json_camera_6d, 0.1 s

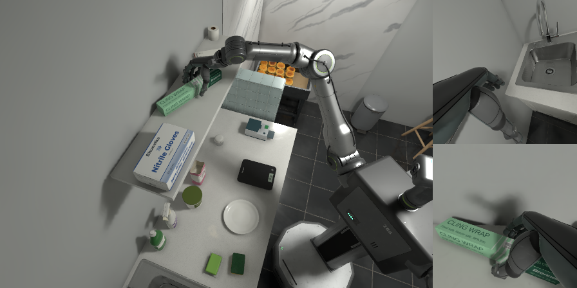R -94 -243 1047, -33 71 63, -70 -63 34, 80, tips 18 7 148, 25 105 150, 5 104 149, -15 105 145, -32 106 130. L 172 776 803, 1 56 83, 91 -34 22, 114, tips 18 13 147, 25 -124 148, 5 -124 149, -15 -125 145, -33 -123 122. Camera 1421, -1 -56 -83
{"right": {"position": [-0.094, -0.243, 1.047], "rotation": [-0.636, 0.325, -0.700, -0.699, -0.628, 0.343], "gripper": 0.080, "thumb": [0.018, 0.007, 0.148], "index": [0.025, 0.105, 0.150], "middle": [0.005, 0.104, 0.149], "ring": [-0.015, 0.105, 0.145], "little": [-0.032, 0.106, 0.130]}, "left": {"position": [0.172, 0.776, 0.803], "rotation": [-0.406, -0.752, 0.519, 0.914, -0.343, 0.218], "gripper": 0.114, "thumb": [0.018, 0.013, 0.147], "index": [0.025, -0.124, 0.148], "middle": [0.005, -0.124, 0.149], "ring": [-0.015, -0.125, 0.145], "little": [-0.033, -0.123, 0.122]}}

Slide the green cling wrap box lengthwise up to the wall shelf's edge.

{"right": {"position": [-0.095, -0.242, 1.047], "rotation": [-0.635, 0.325, -0.700, -0.700, -0.626, 0.344], "gripper": 0.064, "thumb": [0.018, 0.016, 0.148], "index": [0.025, 0.097, 0.150], "middle": [0.005, 0.094, 0.149], "ring": [-0.015, 0.095, 0.145], "little": [-0.032, 0.098, 0.130]}, "left": {"position": [0.172, 0.777, 0.803], "rotation": [-0.406, -0.753, 0.518, 0.914, -0.343, 0.218], "gripper": 0.114, "thumb": [0.018, 0.013, 0.147], "index": [0.025, -0.124, 0.148], "middle": [0.005, -0.124, 0.149], "ring": [-0.015, -0.125, 0.145], "little": [-0.033, -0.123, 0.122]}}
